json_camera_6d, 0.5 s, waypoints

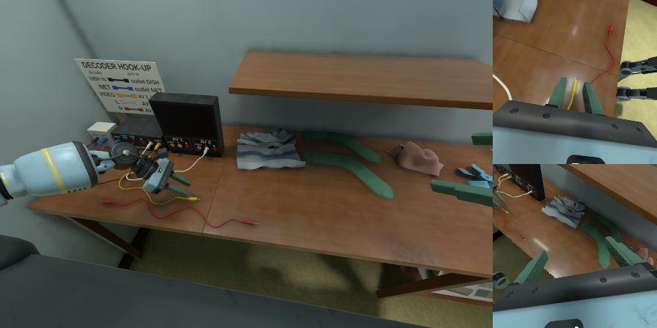R 352 -3 273, -29 -13 95, 75 -65 14, 110. L -215 86 598, 68 52 53, -3 73 -68, 32. Base. Head 9 47. Camera 563, 0 -68 -73
{"right": {"position": [0.352, -0.003, 0.273], "rotation": [-0.595, -0.749, -0.290, 0.748, -0.649, 0.140], "gripper": 0.110}, "left": {"position": [-0.215, 0.086, 0.598], "rotation": [0.735, -0.446, -0.510, -0.028, 0.731, -0.681], "gripper": 0.032}, "base": [0.000, 0.000, 0.000], "head": [0.151, 0.819]}

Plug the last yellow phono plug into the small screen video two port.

{"right": {"position": [0.352, -0.003, 0.273], "rotation": [-0.596, -0.749, -0.290, 0.748, -0.649, 0.140], "gripper": 0.110}, "left": {"position": [-0.211, 0.108, 0.613], "rotation": [0.735, -0.428, -0.525, -0.063, 0.729, -0.682], "gripper": 0.032}, "base": [0.000, 0.000, 0.000], "head": [0.150, 0.819]}
